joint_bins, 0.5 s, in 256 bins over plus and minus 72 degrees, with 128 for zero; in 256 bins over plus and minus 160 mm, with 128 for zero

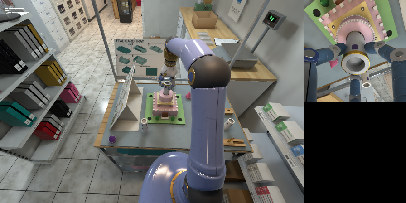R joints -5 32 5 77 -2 71 -20, 579 78 245, 0 1 -100, 86 50 0, 34, tips 0 -25 146, 22 12 146, -22 12 146. Torso joints 588. Base. Camera 17 154 758, 64 2 -77, 3 -100 0

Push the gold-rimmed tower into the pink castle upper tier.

128 130 128 133 128 121 128 35 128 128 128 128 128 128 128 128 128 128 128 128 128
